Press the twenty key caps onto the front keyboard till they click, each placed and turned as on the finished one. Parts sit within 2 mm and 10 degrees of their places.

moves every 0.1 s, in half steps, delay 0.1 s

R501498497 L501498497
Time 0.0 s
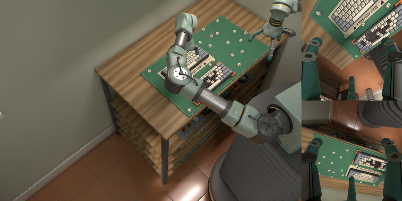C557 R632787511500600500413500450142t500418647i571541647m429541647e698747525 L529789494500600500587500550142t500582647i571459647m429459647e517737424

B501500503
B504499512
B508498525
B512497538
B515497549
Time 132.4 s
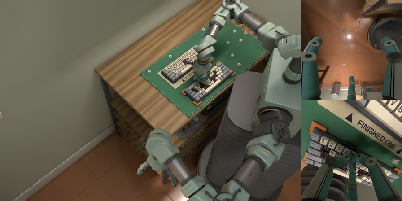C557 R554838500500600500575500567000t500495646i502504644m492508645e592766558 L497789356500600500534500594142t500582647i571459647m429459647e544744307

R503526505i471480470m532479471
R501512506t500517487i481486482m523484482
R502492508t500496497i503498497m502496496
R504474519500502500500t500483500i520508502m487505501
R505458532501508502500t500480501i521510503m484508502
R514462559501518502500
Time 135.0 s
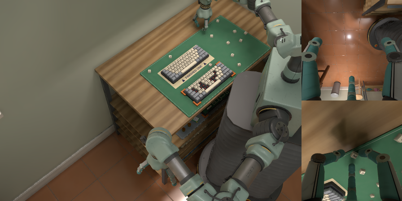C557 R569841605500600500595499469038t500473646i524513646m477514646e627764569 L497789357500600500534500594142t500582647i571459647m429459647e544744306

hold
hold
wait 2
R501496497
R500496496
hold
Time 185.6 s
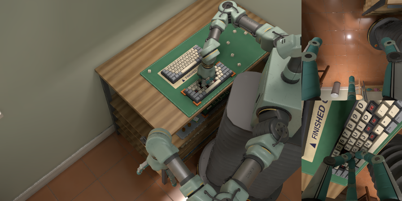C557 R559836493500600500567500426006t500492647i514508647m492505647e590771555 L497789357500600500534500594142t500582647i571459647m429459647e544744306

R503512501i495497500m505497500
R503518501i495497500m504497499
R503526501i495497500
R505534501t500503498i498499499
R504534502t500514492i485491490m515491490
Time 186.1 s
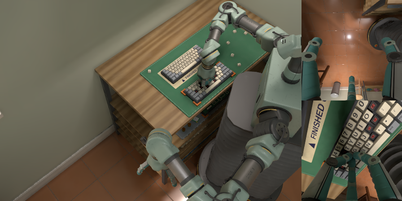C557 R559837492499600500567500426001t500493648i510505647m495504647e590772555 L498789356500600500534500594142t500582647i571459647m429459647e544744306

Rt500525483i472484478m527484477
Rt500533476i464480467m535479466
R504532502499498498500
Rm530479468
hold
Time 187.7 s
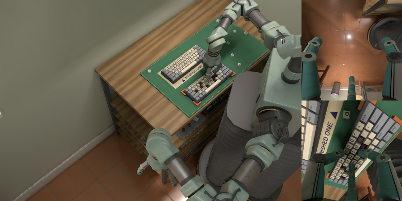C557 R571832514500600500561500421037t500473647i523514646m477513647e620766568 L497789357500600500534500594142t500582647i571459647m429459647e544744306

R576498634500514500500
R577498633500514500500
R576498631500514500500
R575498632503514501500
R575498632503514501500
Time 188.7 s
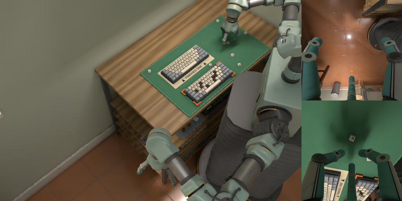C557 R603832573500600499543499410037t500473647i523514646m477513647e672758563 L497789357500600500534500594142t500582647i571459647m429459647e544744306

R571518623502512499500e518504492
R563534612502512499500
R550544586
R534542559503506501500
R520526530
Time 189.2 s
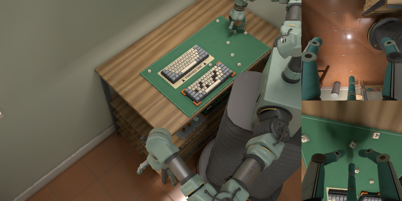C557 R616838597500600499535499406037t500473647i523514646m477513647e674758563 L497789357500600500534500594142t500582647i571459647m429459647e544744306

hold
R503500501
hold
hold
hold
hold
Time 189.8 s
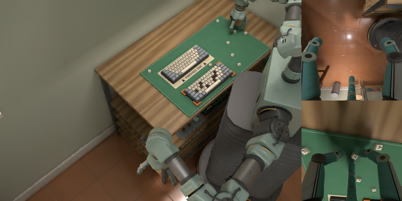C557 R618841600500600500535500406037t500473647i523514646m477513647e673759563 L497789357500600500534500594142t500582647i571459647m429459647e544744306

R500498496
hold
R500496496
hold
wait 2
R501512497500502500500t500504500i497498500m504498500
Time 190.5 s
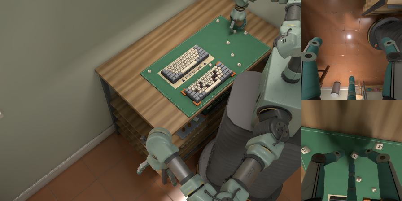C557 R617841599500600500535500406037t500473647i523514646m477513647e673759563 L497789357500600500534500594142t500582647i571459647m429459647e544744306

R501524497t500505500m505497500
R502524499t500505500i497498500
Rt500505500i497498500m505497500
Rt500505500i497498500m505497500
Rt500505500i496498500
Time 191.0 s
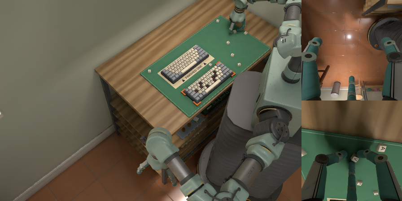C557 R617845599500600500534500406025t500480647i519511646m483510647e672759563 L497789357500600500534500594142t500582647i571459647m429459647e544744306

Rt500505500i496498500m505497499
Rt500505500i496498500m505497499
Rt500505500i496498500m505497499
Rt500505500i496498500m505497500
Rt500505500i501500500m500500499
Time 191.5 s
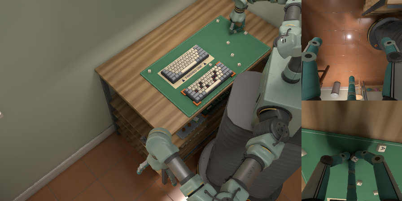C557 R617845599500600500534500406013t500488647i515509647m487507647e672759563 L497789357500600500534500594142t500582647i571459647m429459647e544744306

R502500499t500505500
Rt500505500m500501499
R501494497i499500500m501500500
R501474495t500502498i494497498m505497498
R499452491500494500500t500504497i492496497m508496497
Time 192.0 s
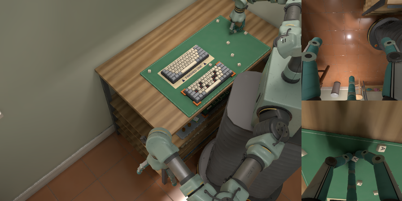C557 R618844599500600500534500406010t500494647i516509647m487508646e673759563 L497789357500600500534500594142t500582647i571459647m429459647e544744306

R491432480500482500500t500503497
R481430460500464500500t500504498i493496497
R469450435500442500500m507497497
R461474414500424500500
R454490402499410498500i493497497
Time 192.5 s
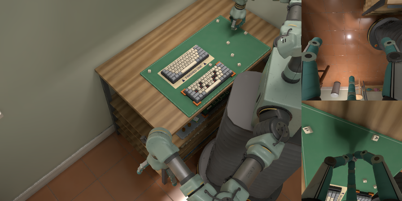C557 R613832589500600501561501420008t500494645i515507646m488506646e676757562 L497789357500600500534500594142t500582647i571459647m429459647e544744306

R454496397499406498500
R453498395498404501500
R453498395498404501500
R452498394498404501500
R452498394498406501500
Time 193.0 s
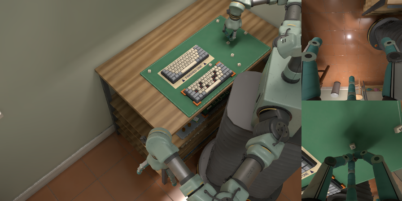C557 R602832567500600500598500481008t500494645i515507646m488506646e671757564 L497789357500600500534500594142t500582647i571459647m429459647e544744306

R453498395498406501500
R453498395500406500500
R451498396500404500500
R453498395500404500500e409518523
R453498395498404501500
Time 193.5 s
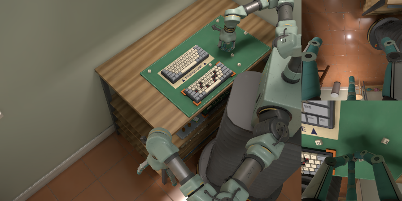C557 R592832544500600500586500550008t500494645i515507646m488506646e656762568 L497789357500600500534500594142t500582647i571459647m429459647e544744306

R451496396498404501500
R453498395499406498500
R453498395499406498500
R453498395498406501500t500502499i492497497
R451496396498404501500e362504485
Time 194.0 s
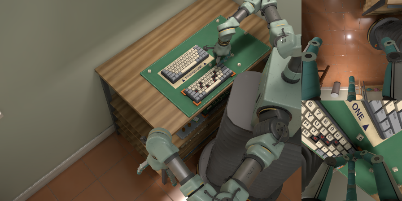C557 R581832521500600500531500595008t500494646i515507646m488506646e630765570 L497789357500600500534500594142t500582647i571459647m429459647e544744306

R453498395498404501500
R453498395500404500500
R453498395498406501500
R453498400500410500500
R461504414498422501500
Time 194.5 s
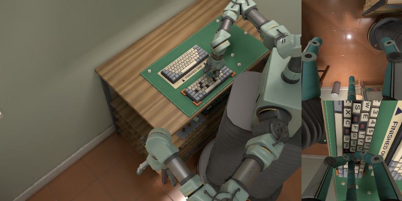C557 R570832499500600500460500592008t500494646i514507646m487506646e599765561 L497789357500600500534500594142t500582647i571459647m429459647e544744306

R471510431500436500500
R482516457498460501500
R491516477498478501500
R499512494
R502506499
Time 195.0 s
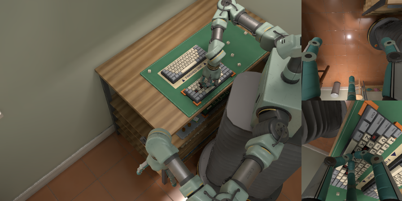C557 R565835489500600500434500575008t500494646i514507646m487506646e587765554 L497789357500600500534500594142t500582647i571459647m429459647e544744306

R503500501500500500500
hold
hold
hold
hold
R502498503
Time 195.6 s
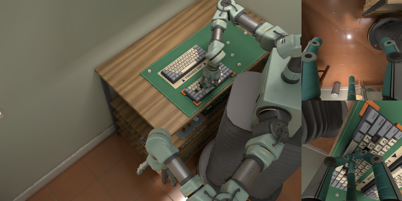C557 R565836489500600500434500575008t500494646i514507646m487506646e587766554 L497789357500600500534500594142t500582647i571459647m429459647e544744306

hold
R502498503
R504498502m508497496
hold
hold
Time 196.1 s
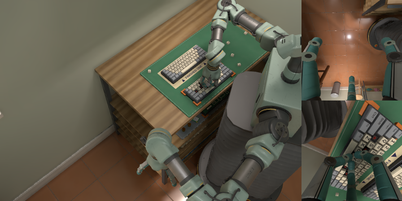C557 R566836489500600500434500575008t500494646i514507646m488506646e587766555 L497789357500600500534500594142t500582647i571459647m429459647e544744306

hold
R501502502
R502506503500502500500
R502508503
R504506502
hold
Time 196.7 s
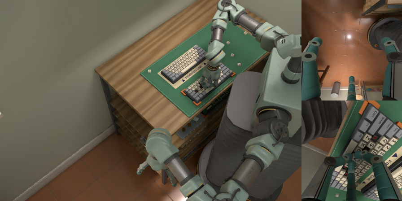C557 R565837489500600500435500576008t500494646i515507647m488506646e588766555 L497789357500600500534500594142t500582647i571459647m429459647e544744306

hold
hold
Rt500502499i494497497m506497497
Rt500501500i498499499m502499499
Rt500499500i501500500m499501500
Rt500498500i502501500m498502500
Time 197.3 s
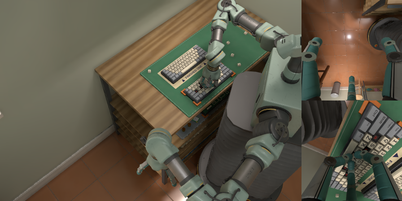C557 R566837489500600500435500576009t500493646i515507647m487506646e588767555 L497789357500600500534500594142t500582647i571459647m429459647e544744306

Rt500497500i503502500m497502500
Rt500496500i504503500m497502500
Rt500489500i506505500m495504500
Rt500489500m497503500
Rm499502500
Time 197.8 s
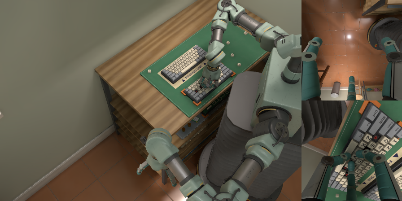C557 R566837489500600500435500576022t500485646i520511646m482509646e588767555 L497789357500600500534500594142t500582647i571459647m429459647e544744306

Ri501501500
hold
hold
R496494505t500504500i496498500m503498500
R492490509
R492490509t500504500i496498500m504498500
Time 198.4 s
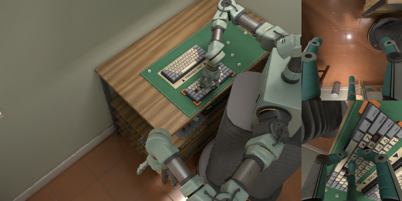C557 R565837490500600500435500576023t500482646i519511646m484509646e588766555 L497789357500600500534500594142t500582647i571459647m429459647e544744306

Rt500504500i496498500m504498500
Rt500504500i496498500m504498500
Rt500504500i496498500m504498500
R503500501t500504500i496498500m504498500
R503504501t500504500i496498500m504498500
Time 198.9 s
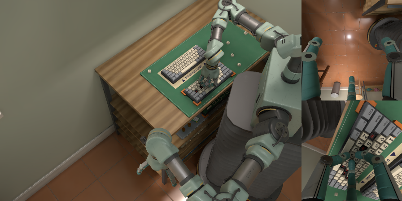C557 R564836491500600500435500576011t500488646i514508647m489507646e588765555 L497789357500600500534500594142t500582647i571459647m429459647e544744306

R503510501t500504500i496497500m504498500
R503518501t500504500i496497500m504497500
R503524501t500504500i496497500m504497500
R503532501t500504500i496498500m504498500
R504534500t500501500i495498500
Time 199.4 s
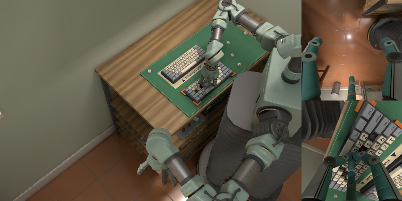C557 R564837491499600500435499576002t500492647i510505646m492503646e588766555 L497789357500600500534500594142t500582647i571459647m429459647e544744306

R504534500499500498500t500500499m505499500
Rt500507496i493497496m507497496
Rm508497496
hold
R505528501i493496497
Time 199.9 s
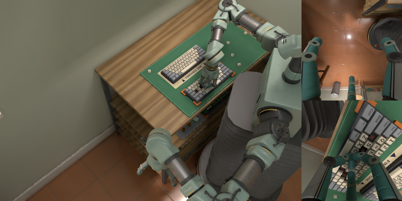C557 R564838490499600500435499576000t500493646i509506645m494503645e588767555 L497789357500600500534500594142t500582647i571459647m429459647e544744307

R506512503499502498500t500502499i497498499m501500499
R506494506499506498500t500493500i504502501m493504501
R507474512501520497500t500486501i510505502m487507502
R509458520502536499500t500486501i511506502m488507502
R510462529500558500500i508505501
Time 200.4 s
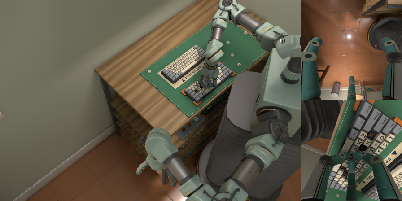C557 R564835492500600500443500582021t500481647i516509646m485509646e590765556 L497789357500600500534500594142t500582647i571459647m429459647e544744306

R511478540500574500500t500497500i503502500
R511492547500586500500
R510498550500592500500
R511500551500594500500
R511498551501594502500
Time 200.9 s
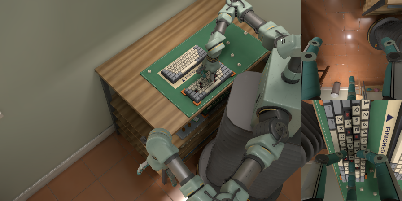C557 R566832502500600500502500600028t500478647i519511646m481511647e601767562 L497789357500600500534500594142t500582647i571459647m429459647e544744306

R511498551501594502500
R510498550500594500500
R510498550500594500500
R510498550502594499500
R511498551502594499500
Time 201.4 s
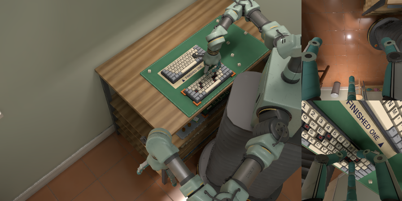C557 R568832513500600500567500574028t500478647i519511646m481511647e613770566 L497789357500600500534500594142t500582647i571459647m429459647e544744306

R511500551500594500500
R511498551500596500500
R510498550500594500500
R510498550500594500500
R509500548500592500500
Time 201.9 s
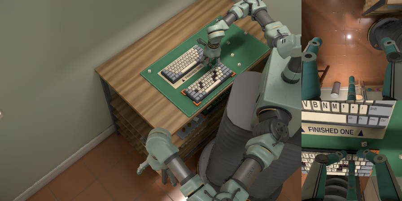C557 R570832524500600500599500512028t500478647i519511646m481511647e624771568 L497789357500600500534500594142t500582647i571459647m429459647e544744306

R511512547502588499500
R509524543502582499500
R507534533502562499500
R506534522501542502500
R504524511501522502500
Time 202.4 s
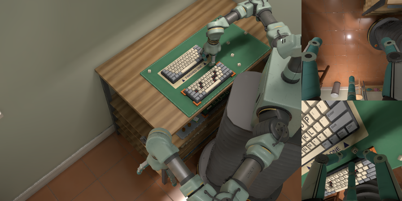C557 R571837532500600500591500458028t500478647i519511646m481511647e631774569 L497789357500600500534500594142t500582647i571459647m429459647e544744306

hold
hold
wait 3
R501498497
hold
hold
